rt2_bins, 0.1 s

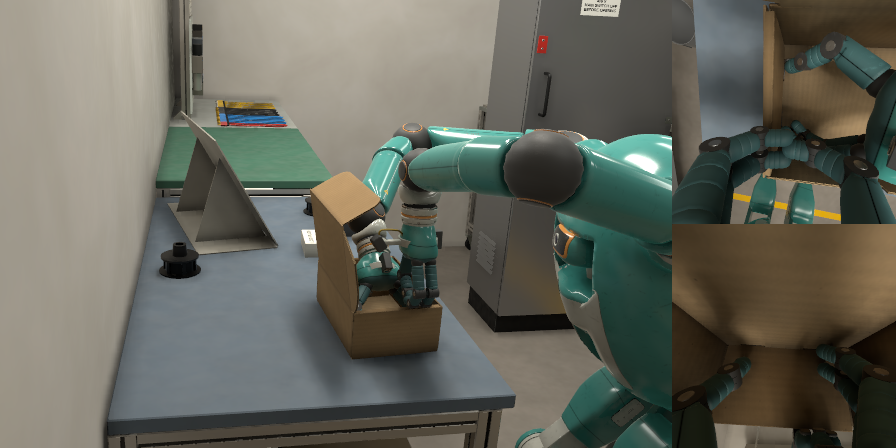R 490 88 30, -13 75 -65, -96 -26 -10, 72, tips 0 -45 145, 12 43 146, -12 45 146. L 455 90 80, -1 9 -100, 20 -98 -9, 0, tips 0 7 128, 12 0 127, -12 0 127. Base. Camera 696 1137 566, -9 -95 -31, -100 8 5

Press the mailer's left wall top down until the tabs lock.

0 128 128 128 128 128 128 104 128 128 128 128 128 128 128 127 127 128 128 128 128 128 128 255 128 128 128 128 128 128 128 128 128 128 128 128
